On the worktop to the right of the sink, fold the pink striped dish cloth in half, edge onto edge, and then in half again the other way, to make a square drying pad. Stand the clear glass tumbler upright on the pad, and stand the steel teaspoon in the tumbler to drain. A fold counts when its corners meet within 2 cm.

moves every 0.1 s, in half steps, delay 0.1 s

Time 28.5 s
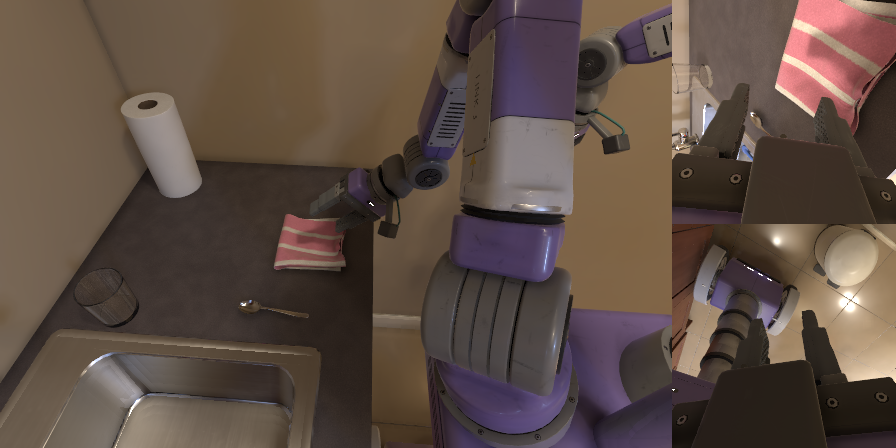C548 R590615379499600500581500558033e629513332 L488633373429570510570571507069e539521348

L401498466522474480500
L403498463521474481500
L403498463521474481500
L405498461521472481500
L404496458521472481500
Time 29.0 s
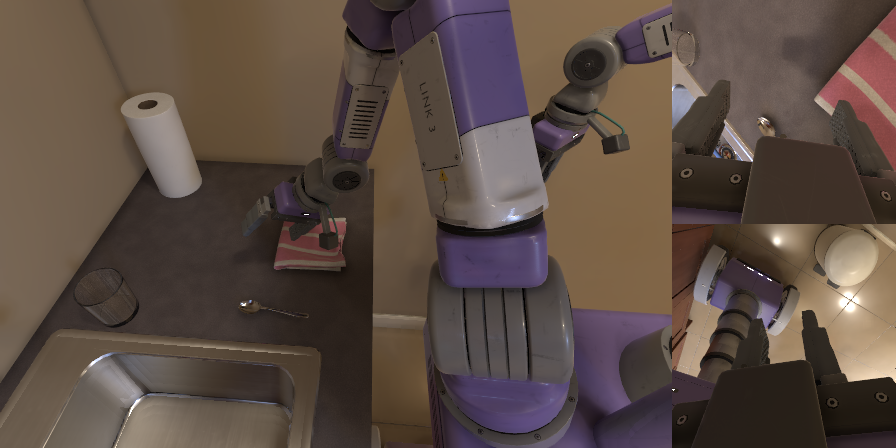C548 R590615380499600500581501558033e629513332 L462633363440580510576552538093e516516339

L406494457520470480500e447496463
L404492458518470481500e463504479
L406494462517470480500
L406496462517468480500
L405490467516468482500
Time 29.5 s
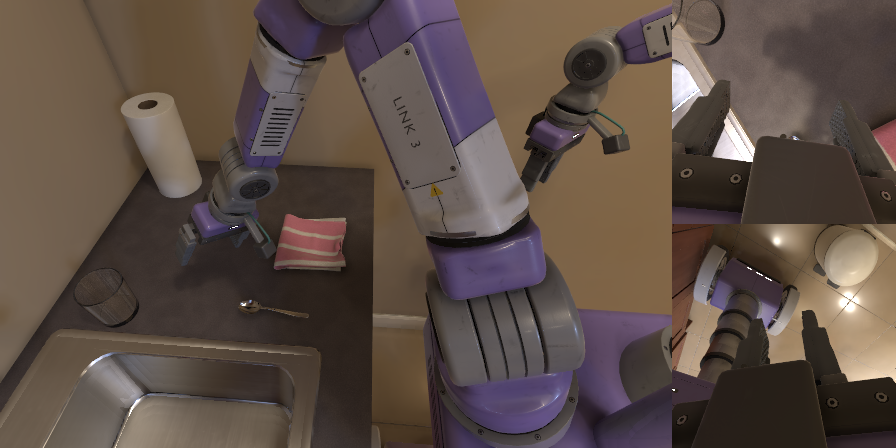C548 R590615379499600500581500558033e629513332 L436631352454588509568529567093e503516333

L405488467516468482500
L406488465514468480500
L405488461514466480500
L405488461511466481500
L410488463510468482500
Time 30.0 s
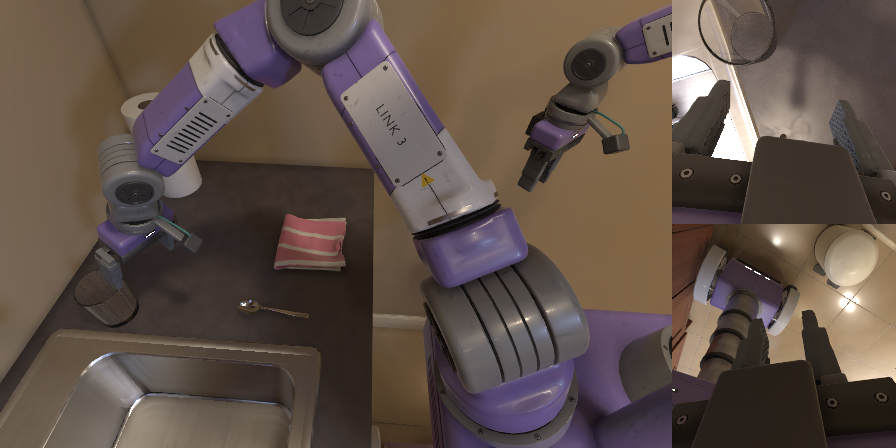C548 R590615379499600500581500558033e629513332 L410628342467594509547509588093e495533346

L428490470507474485500
L449494480506480490500
L474496491
hold
L500498503500500500500
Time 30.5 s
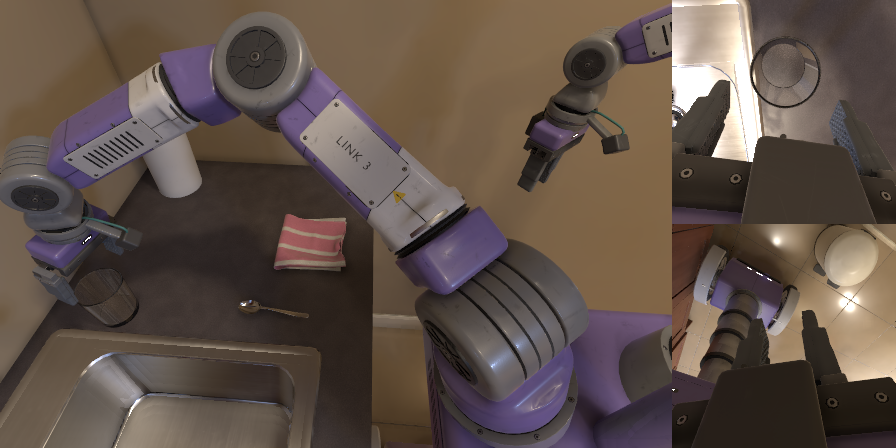C548 R589615379499600500581500558033e629513332 L396627336475597508531500595093e480545342

hold
hold
L494522500
L489544504
L485558505
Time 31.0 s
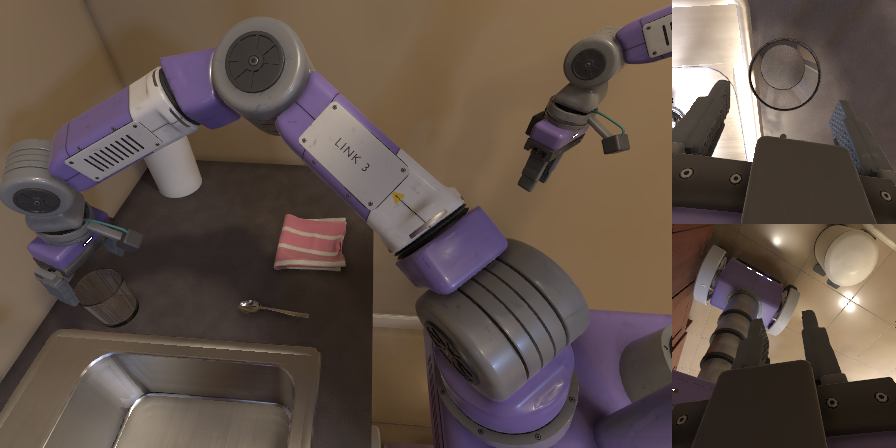C548 R590615379499600500581500558033e629513332 L395629336476597508531500595093e480547342

L482562506
L482566506
L483564504
L486556504
L489544504
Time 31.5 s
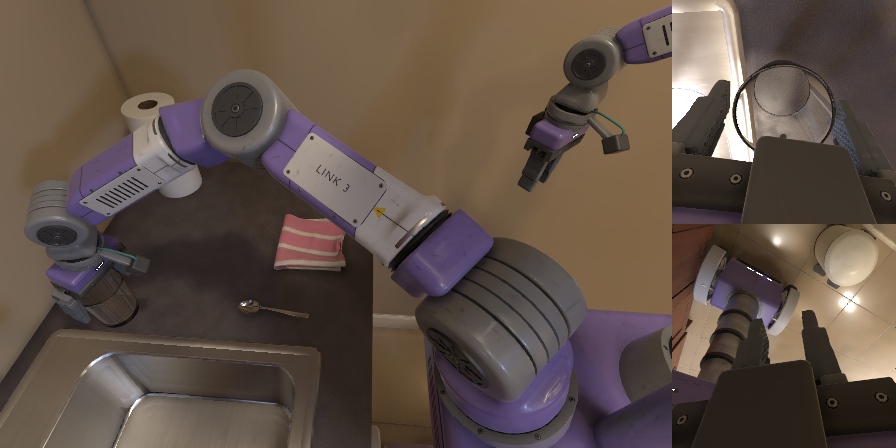C548 R590615380499600500581500558033e629513332 L390646338476597508531500595093e474559342

L495524503
hold
hold
L500498500
hold
